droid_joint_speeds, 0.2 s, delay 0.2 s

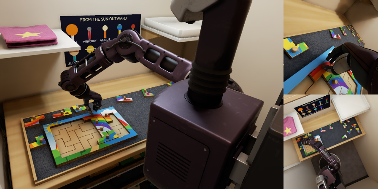R joints 106 1 -145 67 108 -80 141, 561 -118 57, -3 0 -100, 3 -100 0, 13, tips 12 27 104, 20 52 105, 5 52 105, -8 35 52, -18 34 47. Torso joints 629. Base. Camera -66 323 572, 55 -68 -49, -75 -66 7

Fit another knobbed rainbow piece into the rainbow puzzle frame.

[0.02, 0.68, 0.07, 0.21, -0.65, 0.25, -0.46, 0.75, 0.000, 0.000, 0.000, 0.000, 0.000, 0.000, 0.000, 0.000, 0.000, 0.000, 0.000, 0.000, -0.001, 0.000, 0.005, 0.002, 0.000, 0.000, 0.00]
